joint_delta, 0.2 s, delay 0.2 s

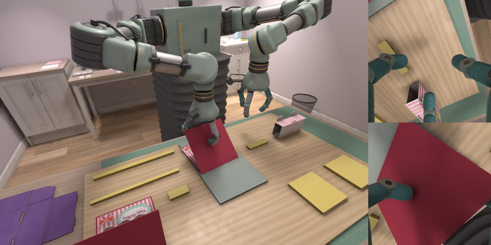R joints 94 37 -111 118 -123 86 55, 429 -160 75, 3 0 -100, -100 -3 -3, 48, tips 0 -32 133, 28 16 133, -28 16 133. L joints 101 19 -109 110 -107 88 -119, 415 54 125, -7 4 -100, -100 1 7, 66, tips 0 41 146, 36 -20 147, -36 -21 147. Torso joints 385. Base. Camera 857 -430 459, -77 36 -53, 45 89 -6

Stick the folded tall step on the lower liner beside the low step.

R500499501500500501501499t500500500i500500500m501500500 L505526492485510499451501t500500500i500500500m500500500 B500500500
